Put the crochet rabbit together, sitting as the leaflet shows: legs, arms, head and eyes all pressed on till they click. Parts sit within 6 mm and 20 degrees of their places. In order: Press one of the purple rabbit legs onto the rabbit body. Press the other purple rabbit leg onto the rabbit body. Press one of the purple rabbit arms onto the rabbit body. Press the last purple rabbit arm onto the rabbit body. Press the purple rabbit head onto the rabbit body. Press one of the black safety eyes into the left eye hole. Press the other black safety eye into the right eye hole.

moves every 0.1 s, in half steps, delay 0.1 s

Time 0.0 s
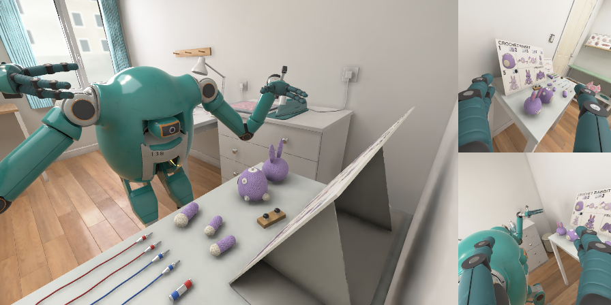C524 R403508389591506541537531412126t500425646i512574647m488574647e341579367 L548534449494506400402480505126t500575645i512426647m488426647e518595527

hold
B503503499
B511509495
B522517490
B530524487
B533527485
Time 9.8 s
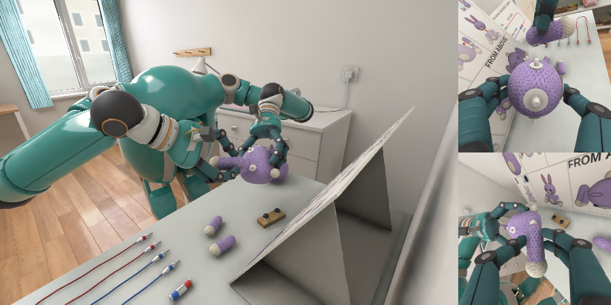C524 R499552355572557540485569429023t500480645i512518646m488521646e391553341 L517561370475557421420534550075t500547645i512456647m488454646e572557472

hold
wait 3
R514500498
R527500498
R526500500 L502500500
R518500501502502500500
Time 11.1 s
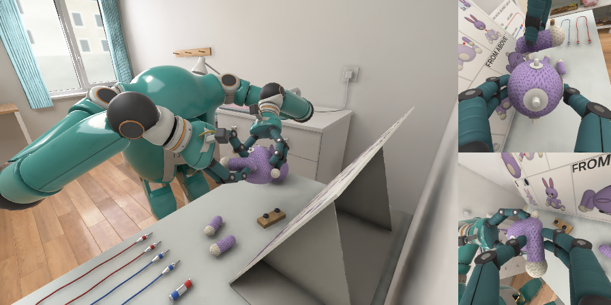C524 R505553355572557540485569430023t500480645i512518646m488521646e397554340 L517561370475557421420534550075t500547645i512456647m488454646e572557472

R503508509
R505508509
R505508509
Rt500517493i500486495m500484494
R501504504t500519492i500485494m500483493
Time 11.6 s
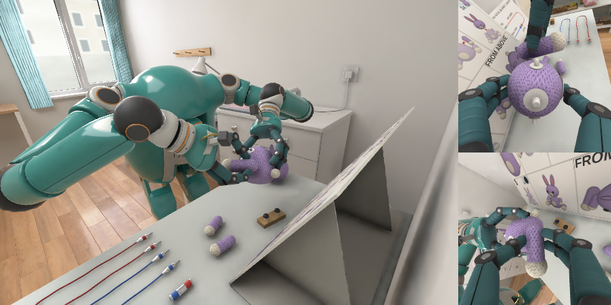C524 R506555357572557540484569430022t500480645i512518646m488521646e397555340 L517562370475557422420534550075t500548645i512456647m488454646e573557473

Rt500521491i500483493m500481493
Rt500523490i500482493m500480493
Rt500517493i500487495m500485495
Rt500506498i500495499m500495499
R500500502t500499500i500501500m500501500
R498498500t500498500i500502500m500502500
R497494495t500497500i500503500m500503500
R490484488t500496500i500504500m500504500
R479478477498500502500t500488500i500513500m500511500
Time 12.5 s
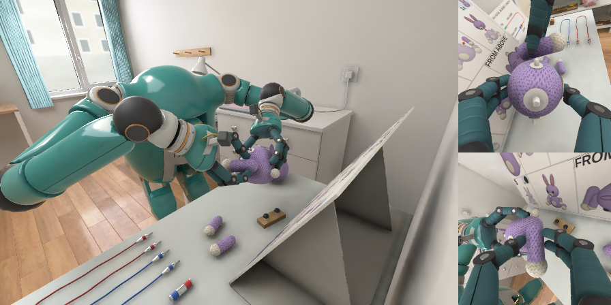C524 R505553356572557540485569430030t500476645i512521646m488524646e396554340 L517561370475557422420534550075t500548645i512456647m488454646e572557472

R468480459495508507500t500490500m500509500
R460490443490516513500m500506500
R465506438487522516500t500497500i500504500
R473524439485526520500
R476532444483526522500
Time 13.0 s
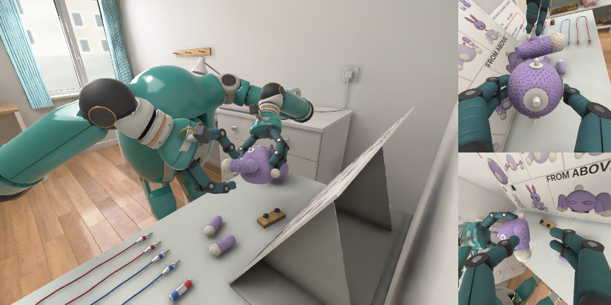C524 R497552343570567526468561428049t500466645i512533646m488533646e389546339 L517561370475557421420534550075t500548645i512456647m488454646e572557472

R478534444483526522500
R478534446483526522500
R478534444483528522500
R478534444483528522500
R478534444483526522500
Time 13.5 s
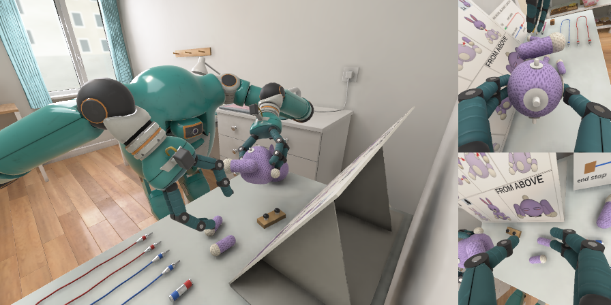C524 R491562326557582498440540431050t500466645i512533646m488533646e388541339 L517562370475557421420534550075t500548645i512456647m488454646e572557472

R478534444483526522500
R478534444483526522500
R480534446483526522500
R480534446485526520500
R482532449485526520500
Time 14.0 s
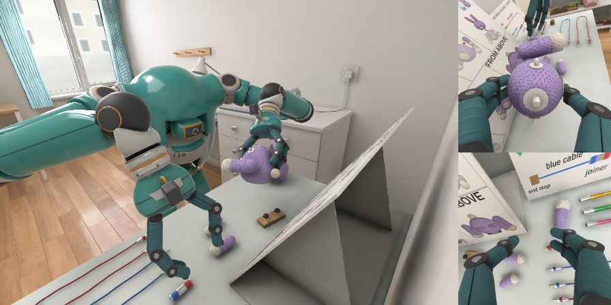C524 R484572310536589472418516445050t500466645i512533646m488533646e392540338 L517562370475557421420534550075t500548645i512456647m488454646e572557472

R483528453485524518500
R487522466488518512500
R491516478493510509500
R496506489495504505500
hold
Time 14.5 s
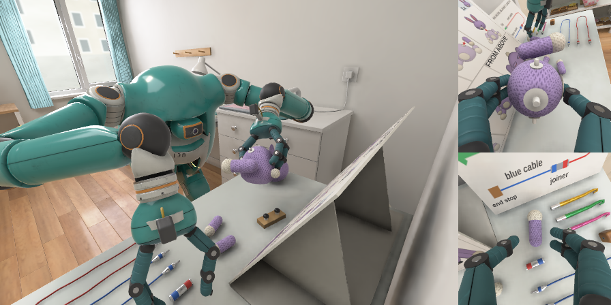C524 R480579300519589459409500458050t500466645i512533646m488533646e397541338 L517561370475557422420534550075t500548645i512456647m488454646e572557472

R500500500
hold
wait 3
R502506500t500504500i500496500m500495500 L498500498497504495500
R502514500 L495498493494508489500
R500522498t500504500i500496500m500495500 L491498491491514482500
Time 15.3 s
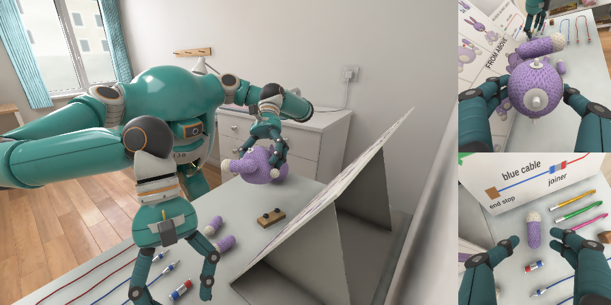C524 R481580300519589458409499458045t500468645i512530646m488530646e397541338 L516561369475556421423538552075t500548645i512456647m488454646e572557472

R501526496t500504500i500496500m500495500 L490496488489518478500
R502528498t500504500i500496500m500495500 L490496488488522474500
R502526498t500504500i500496500m500495500 L488496486488522474500
R502524498t500504500i500496500m500495500 L488498486488522474500
R502520498t500504500i500496500m500495500 L488496488486522474500
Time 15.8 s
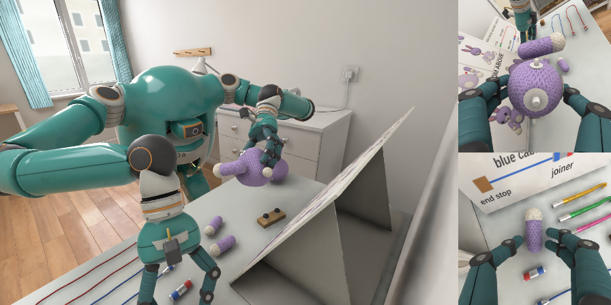C524 R481587299519589458409499458033t500474645i512525646m488523646e397544338 L513561366473554420446560559075t500548645i512456647m488454646e572554469

R500516498t500504500i500496500m500495500 L488496488486522474500
R500510500t500504500i500496500m500495500 L488496486488522474500
Rt500504500i500496500m500495500 L488496486488524474500
Rt500499500i500496500m500501500 L488498488486524476500
Rt500501500i500501500m500499499 L490498486486522476500
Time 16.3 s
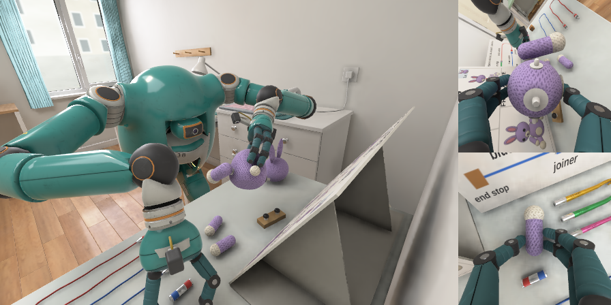C524 R481589299519589458409500458026t500477646i512521646m488519647e397545338 L510560362468551420478578559075t500548645i512456647m488454646e572551466

Rt500510497i500494498m500492497 L490496486488522474500
Rt500520493i500488496m500485495 L488496486488522474500
Rt500525489i500482493m500480492 L488496486486522474500
L488496488486522474500
R500498500i500482494m500480493 L488496488488522474500
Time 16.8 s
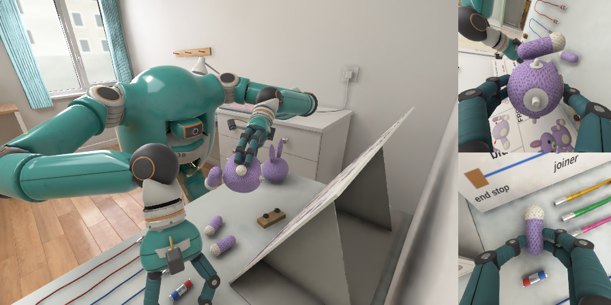C524 R481589299519589458409499458022t500480645i512519646m488518646e397545338 L507559358465550421511586550075t500548645i512456647m488454646e572547462

R500484500 L490496486488522474500
R502466500502498498500 L490496486488522474500
R506444511506490499500m500480492 L488496486486522474500
R509432524512482498500 L488498486486522474500
R513436534517478496500 L488496488488522476500e498446486
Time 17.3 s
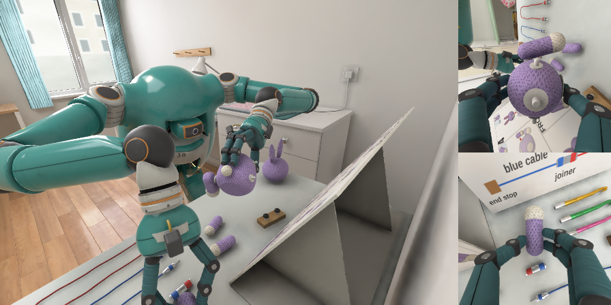C524 R482578302523591464412503452022t500480645i512519646m488518647e397541338 L503558354461550423542584534075t500548645i512456647m488454646e571543458

R515450537519474497500 L486498488489522476500e502388488
R517456537519472497500 L488498488489520476500e492358487
R517458537521474497500 L492500489489520476500e478362485
R521452538521472495500e512492500 L494496489488520476500e463370480
R527448534521470495500e531482499 L492500489490520474500e453388477
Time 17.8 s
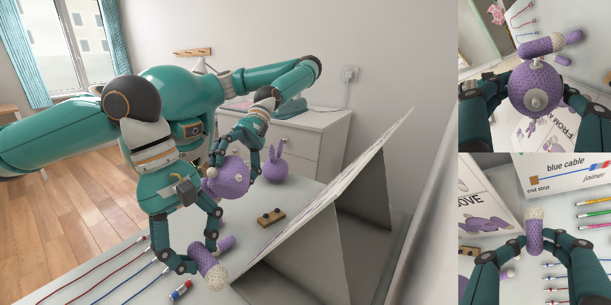C524 R487565313532594488428516433022t500480645i512519646m488518647e400536337 L500557351458551425566574514075t500548645i512456647m488454646e567509453

R536436530521470497500 L490498486488522474500e449406474
R544430527521470497500 L492498487488522474500e449422476
R549428524521472497500 L494500489490520474500e455442479
R552422520521472495500 L490496488489520476500
R549436524519472495500 L491498491491516480500
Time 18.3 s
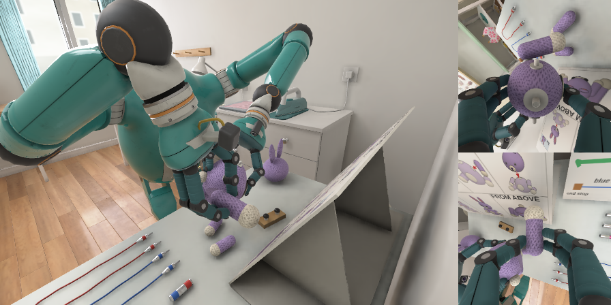C524 R499546321535592517450533420022t500480645i512519646m488518647e418527338 L497556347456553428582556491075t500548645i512456647m488454646e554490447

R544458529517476496500 L493498493494510485500
R528488527510484500500e531480511 L496500497497506491500
R509512520e496496499
R498518510
R497510504
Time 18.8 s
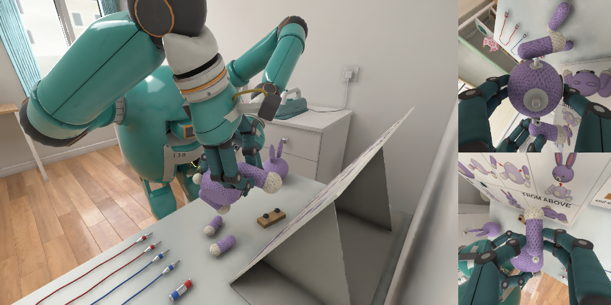C524 R505543327533590528461540417022t500480645i512519646m488518647e426523340 L496556346456555429586549485075t500548645i512456647m488454646e551487445

hold
hold
hold
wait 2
R485500508502500498500
R469502516
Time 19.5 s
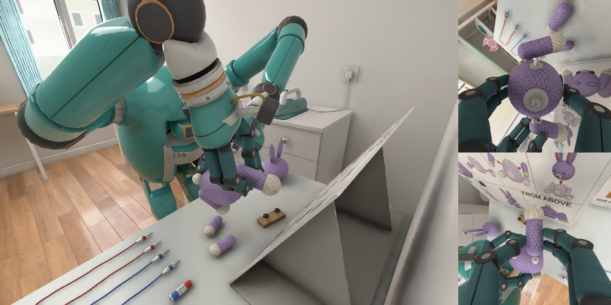C524 R504543328534590529461541418022t500480645i512519646m488518647e423524340 L496556346456555429586550485075t500548645i512456647m488454646e551487445

R465502517500498498500
R472502514500498498500
R480504511
R486508510502500498500
R495506507
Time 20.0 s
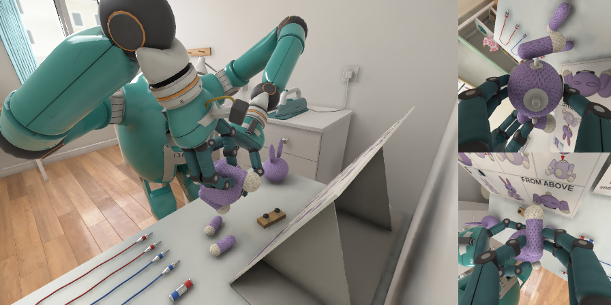C524 R497544332535589529462542418022t500480645i512519646m488518647e415527338 L496556346456555429586550485075t500548645i512456647m488454646e551487445

R499506504
R499506504
R499508506
R499510506
R499510506
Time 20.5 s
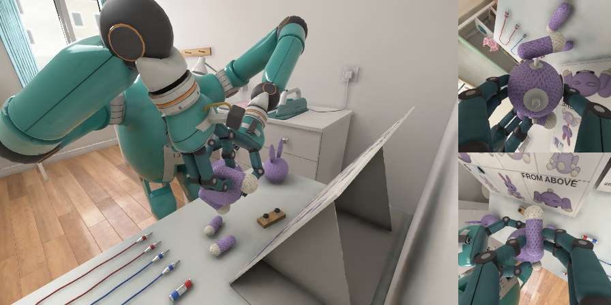C524 R497546333535589530462543418022t500480645i512519646m488518647e413529338 L496556346456555429586549485075t500548645i512456647m488454646e551487445

R499510506
R499510506
R499508506
R499506504 L501496496498500500500
L501494496
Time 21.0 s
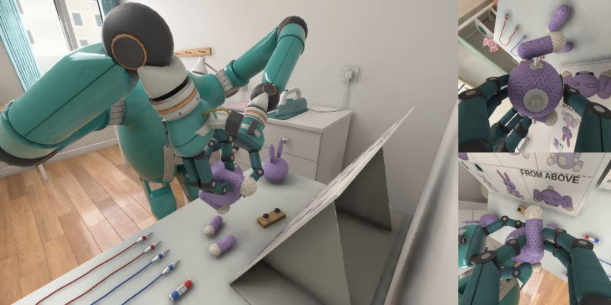C524 R496548334535589529462542418022t500480645i512519646m488518647e412530337 L496557347456555429586549485075t500548645i512456647m488455646e551488445

hold
Rt500517494i500486495m500485495
R502502502t500506498i500495498m500495498
R502500500t500499500i500501500m500501500
R502498500t500498500i500502500m500502500
R502498498t500497500i500503500m500503500
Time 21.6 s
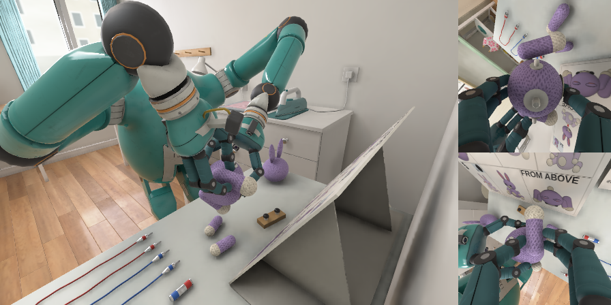C524 R497547334535589530462543418026t500478645i512521646m488520647e413529337 L496556346456555429586549485075t500548645i512456647m488455646e551487445

R500498498t500496500i500504500m500504500
Rt500490500i500509500m500509500
Rt500492500i500507500
Rt500495500
L502502500
